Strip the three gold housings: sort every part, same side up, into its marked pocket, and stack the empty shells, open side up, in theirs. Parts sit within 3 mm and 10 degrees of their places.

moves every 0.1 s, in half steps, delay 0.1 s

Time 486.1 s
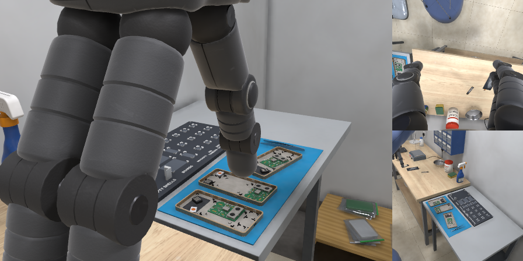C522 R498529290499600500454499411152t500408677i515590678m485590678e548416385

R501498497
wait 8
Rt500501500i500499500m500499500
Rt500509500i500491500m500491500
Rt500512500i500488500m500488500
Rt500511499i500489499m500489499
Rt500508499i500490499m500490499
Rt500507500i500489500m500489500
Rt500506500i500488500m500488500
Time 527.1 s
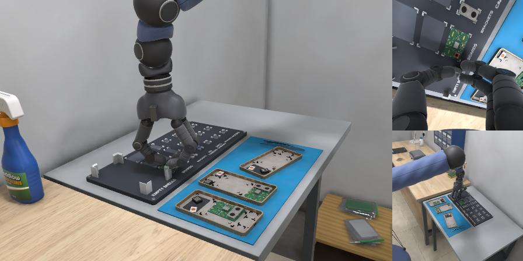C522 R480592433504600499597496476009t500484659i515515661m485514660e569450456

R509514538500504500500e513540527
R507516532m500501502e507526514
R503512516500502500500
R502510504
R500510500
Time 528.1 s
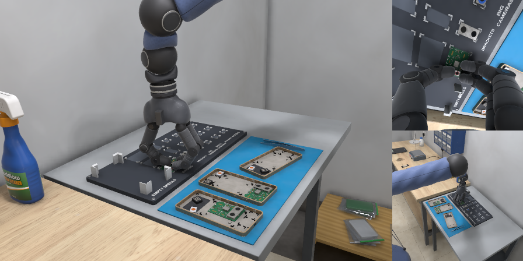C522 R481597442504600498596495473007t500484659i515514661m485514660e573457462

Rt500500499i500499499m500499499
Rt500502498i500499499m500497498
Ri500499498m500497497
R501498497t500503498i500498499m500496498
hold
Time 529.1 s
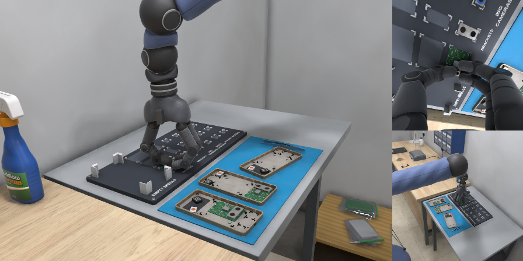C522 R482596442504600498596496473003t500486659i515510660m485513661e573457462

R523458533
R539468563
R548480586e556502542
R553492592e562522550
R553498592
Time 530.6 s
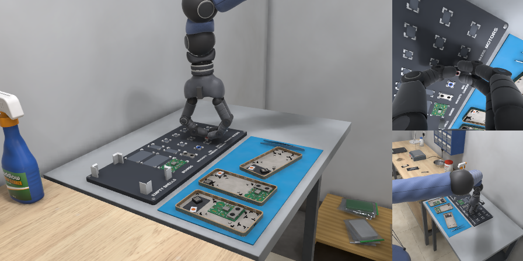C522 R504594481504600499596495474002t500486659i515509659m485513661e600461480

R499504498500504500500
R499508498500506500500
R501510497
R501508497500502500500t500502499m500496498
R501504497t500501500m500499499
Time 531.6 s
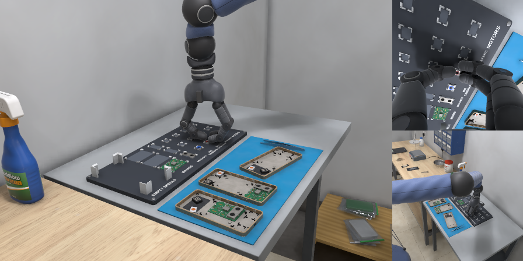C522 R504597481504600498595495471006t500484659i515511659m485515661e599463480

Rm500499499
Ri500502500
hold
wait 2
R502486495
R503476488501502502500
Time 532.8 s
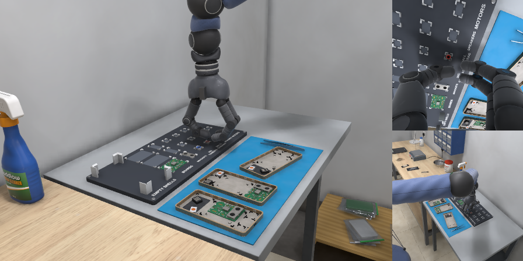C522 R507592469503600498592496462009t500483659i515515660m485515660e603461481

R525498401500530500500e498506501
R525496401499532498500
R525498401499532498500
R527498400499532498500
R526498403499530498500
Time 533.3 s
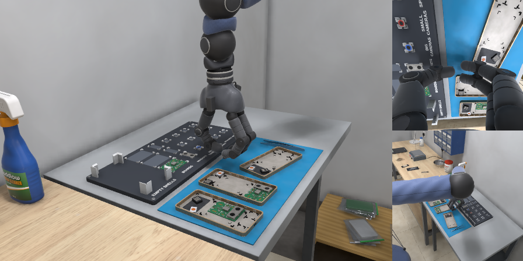C522 R513592443503600498578496437009t500483659i515515660m485515660e603462482

R524496404500528500500e485510496
R524496402498526501500e478510491
R523498409497522499500e479512493
R520498422499518498500
R515500444499512498500
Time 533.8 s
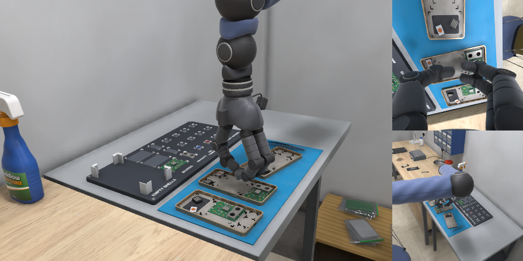C522 R519592419502600497561497421009t500483659i515515660m485515660e598465480

R508502467
R504502485
R501498493
hold
hold
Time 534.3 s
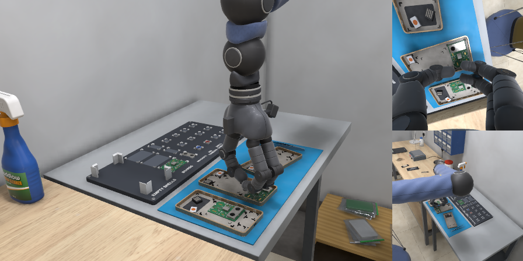C522 R522593409502600496555496417009t500483659i515515660m485515660e594466479

R508506503502502499500
R516514506503502496500
R520518504504500494500
R519518502
R512518501
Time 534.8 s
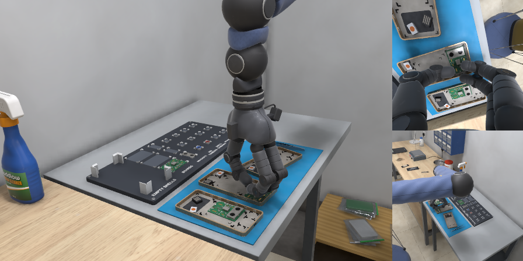C522 R525596410505600498555496416009t500483659i515515660m485515660e594468479

R507514501502500499500
R502508499
hold
hold
Rt500504500i500496500m500496500
Rt500505500i500495500m500495500
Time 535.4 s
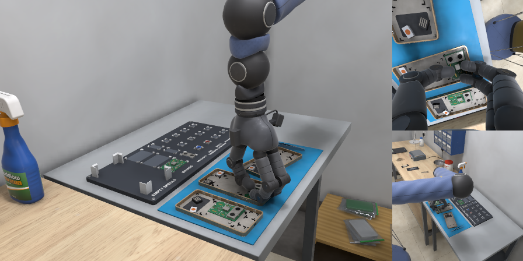C522 R527599411506600499554496416009t500483659i515515660m485515660e594470479

Rt500505500i500495500m500495500
Rt500501500i500495500m500495500
Rt500500499i500499499m500500499
Rt500502498i500498498m500500499
hold
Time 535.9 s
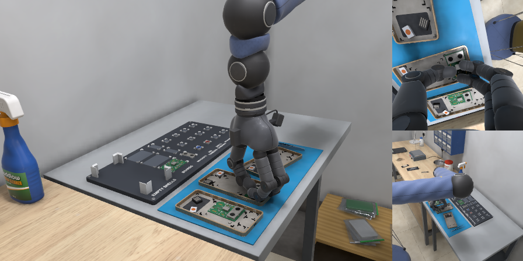C522 R527599411506600499554496416002t500486659i515511661m485509660e594470479

Rt500503499i500497499m500499500
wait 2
R501494497i500496498
R501488497
R497474499500504500500
R494460501500514500500e512476501
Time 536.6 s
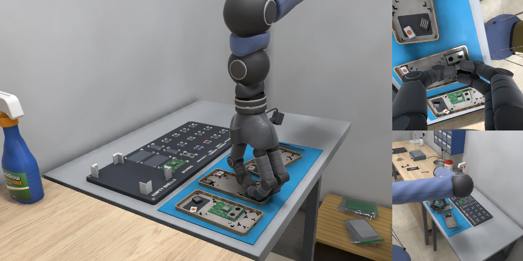C522 R527597411506600499554496416001t500487659i515512661m485509659e594469479

R485446510500534500500e516472501
R471442518502556499500e514456497
R459460529499568498500e505460491
R449482536499572498500e501486497
R449498538502572499500e500516504
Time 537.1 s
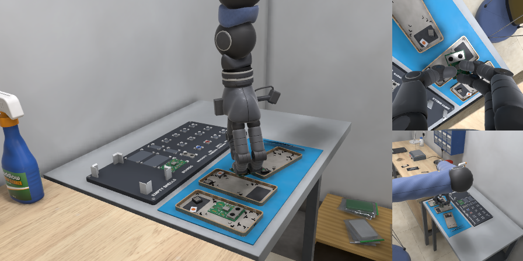C522 R519586416505600496512495401001t500487659i515512661m485509659e596459478

R453500536503572501500e502528508
R456498533503572501500e502528508
R458496532503572501500e502526508
R459498529502570499500e495526504
R459500529500572500500e498526505
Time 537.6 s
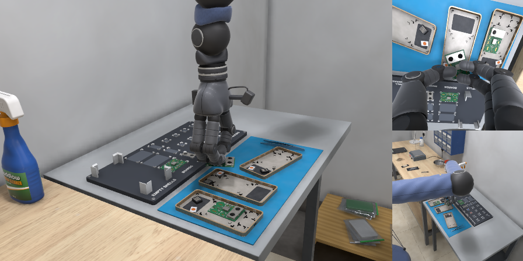C522 R507586426502600494447496415001t500487659i515512661m485509659e596464479

R459498529503574501500e497520504
R461498530503572501500e490494494
R460498528503572501500e487492491
R459496529503572501500e489510496
R459498529503572501500e488524499
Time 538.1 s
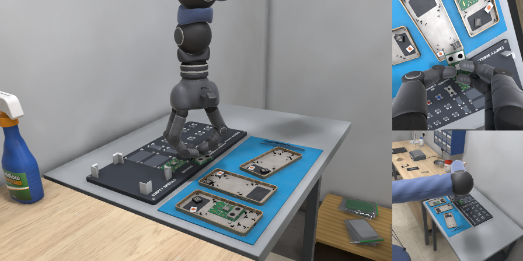C522 R495586435498600495405496468001t500487659i515512661m485509659e593466478

R458498532501574502500e486526498
R457498530500572500500e480506490
R456496533502572499500e472494483
R450496533503574501500e472504484
R447500537503572501500e468520484
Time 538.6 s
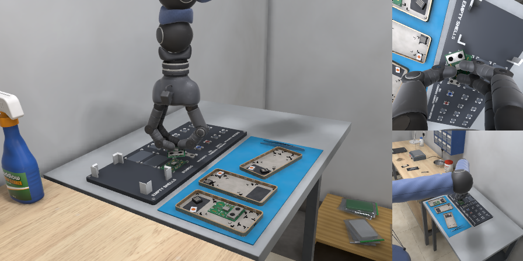C522 R483586445495600497407497536001t500487659i515512661m485509659e588468476

R450516535503568501500
R456530533503562501500
R472534520503544501500
R488526508503524501500
R497512499501510502500
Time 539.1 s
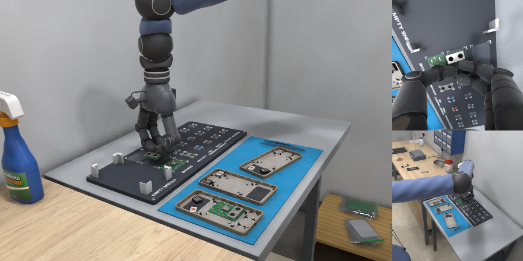C522 R472592453495600500438497578001t500487659i515512661m485509659e580476472

hold
hold
hold
R499504498
R499512498
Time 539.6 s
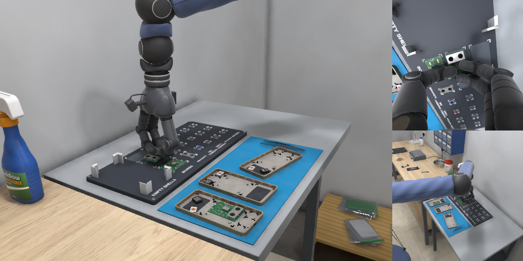C522 R472593453494600500440496580001t500487659i515512661m485509659e580478473

R499514498
R499512498
R499508498
R499506498t500502499i500497498
R501502497t500501500i500499499
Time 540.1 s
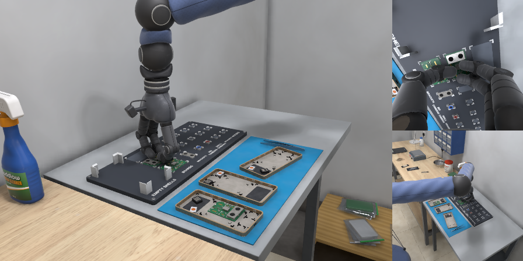C522 R472597454494600500440496580001t500487659i515512661m485509659e579481472

Rt500499500i500501500m500501500
Rt500497500i500502500m500503500
Ri500502500
Rt500497501
hold
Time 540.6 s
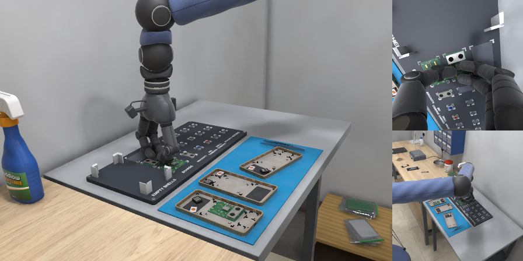C522 R472597454494600500440496580004t500486658i515514660m485511659e579481472

Rt500497502i500502501
hold
Rt500497502
Rt500496502i500502501
Rt500492502i500506500m500505500
R501494497t500482503i500515500m500514501e493494495
R501486497502496499500t500480501i500518499m500515500
R498476496500480496500t500482500i500510499m500511500
R498472496500468491500t500497499i500502499m500505500
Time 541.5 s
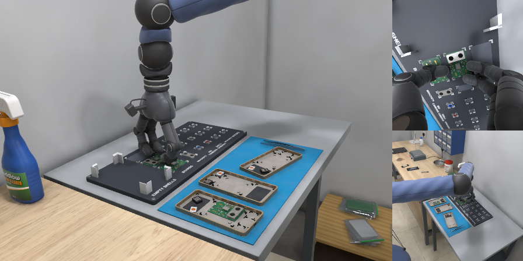C522 R472596454495600501437496578037t500467660i515529660m485524660e579479472

R496474497500470491500t500505499i500497500
R496482497499478494500
R499492498501490497500t500505499
R501496497t500502500
hold
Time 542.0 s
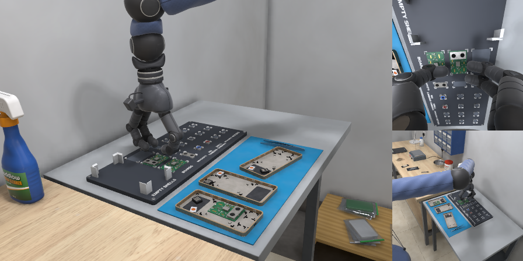C522 R471592454500600500423500564034t500470658i515528660m485527660e575474468

R501498497500500500500
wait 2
R493502490
R487508482500498500500
R485514478
R487516482
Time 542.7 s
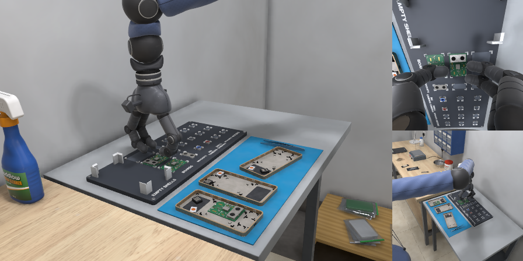C522 R470593452500600500423500563034t500471659i515527660m485527660e573475467

R492514488
R497510493
R500506496
R501500497
hold
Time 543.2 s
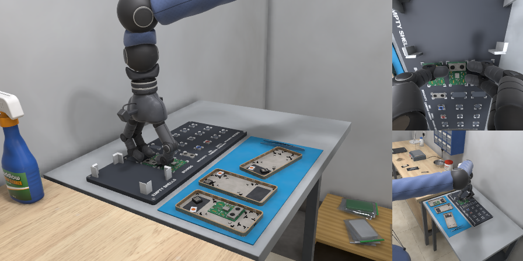C522 R468597450500600500422500563034t500471659i515527660m485527660e571478466

Rt500504500i500496500m500496500
Rt500505500i500495500
Ri500495500m500495500
Rt500499500i500499500m500495500
hold
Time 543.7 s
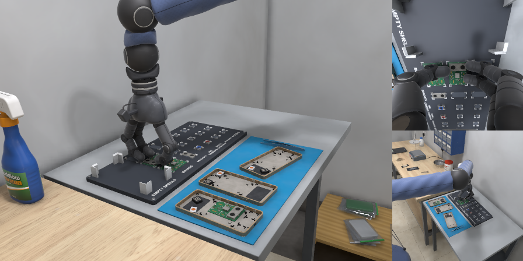C522 R468597450500600500422500563028t500474659i515525661m485522660e571478466

Ri500500499m500495500
Rm500495501
hold
Rm500495500
Rm500494500
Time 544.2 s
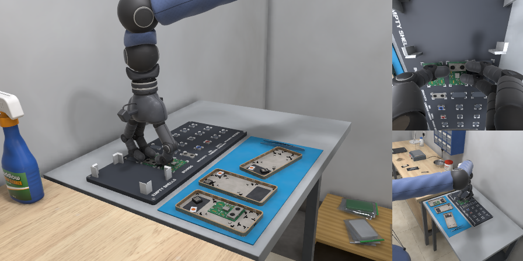C522 R468597450500600500422500563025t500472659i515524660m485516661e571478466

Rm500494500
Rm500495500
Rt500503499i500499500m500499499
hold
hold
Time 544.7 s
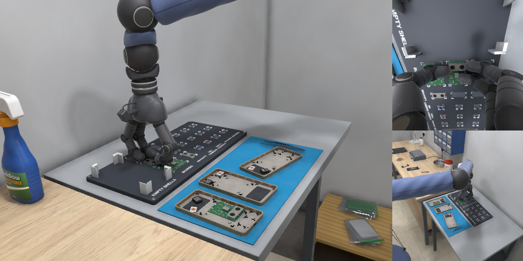C522 R468597450500600500422500563023t500473659i515524660m485512661e571478466

hold
hold
Rm500498499
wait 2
R501494497
R501486497e496492495
